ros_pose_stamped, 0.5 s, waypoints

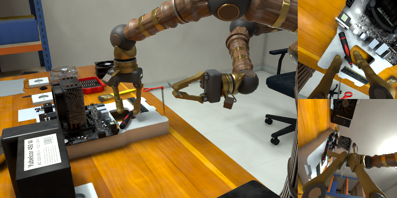R 457 288 900, 80 60 0, 0 0 100, 3. L 604 303 833, 0 0 -100, 99 13 0, 33. Camera 239 1014 1193, 36 -85 -39, -93 -37 -3
right_pose: {position: {x: 0.4574, y: 0.2878, z: 0.9004}, orientation: {x: 0.316, y: 0.631, z: 0.633, w: 0.319}}
right_gripper: {position: 0.0026}
left_pose: {position: {x: 0.6045, y: 0.3029, z: 0.8331}, orientation: {x: -0.660, y: -0.752, z: 0.002, w: 0.000}}
left_gripper: {position: 0.0330}

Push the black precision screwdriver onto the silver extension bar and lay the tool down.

right_pose: {position: {x: 0.4573, y: 0.2875, z: 0.9005}, orientation: {x: 0.316, y: 0.631, z: 0.633, w: 0.319}}
right_gripper: {position: 0.0004}
left_pose: {position: {x: 0.6066, y: 0.3017, z: 0.8205}, orientation: {x: -0.660, y: -0.752, z: 0.002, w: 0.001}}
